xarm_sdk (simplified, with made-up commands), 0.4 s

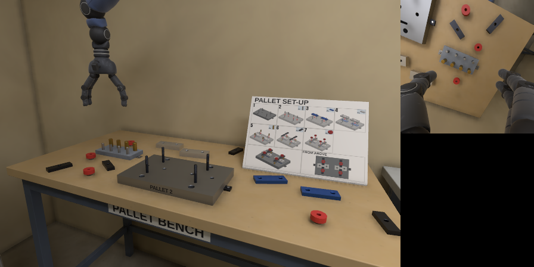R 798 -40 1095, -1 0 -100, -4 100 0, 136, tips 0 -80 177, 15 78 179, -15 78 179. Base. Camera -187 -543 1239, 96 10 -26, 10 -99 1
arm.set_servo_cartesian([798.5, -39.8, 1095.4, 179.7, -0.3, -177.8])
arm.set_gripper_position(757)
arm.move_thumb(0.0, -79.9, 177.0)
arm.move_index(15.2, 78.2, 178.5)
arm.move_middle(-15.2, 78.2, 178.5)
base.move(0.0, 0.0, 0.0)

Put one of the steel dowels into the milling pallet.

arm.set_servo_cartesian([804.3, -25.5, 1062.7, 180.1, -0.1, -177.7])
arm.set_gripper_position(607)
arm.move_thumb(0.0, -68.9, 176.9)
arm.move_index(15.2, 60.0, 178.3)
arm.move_middle(-15.2, 60.0, 178.3)
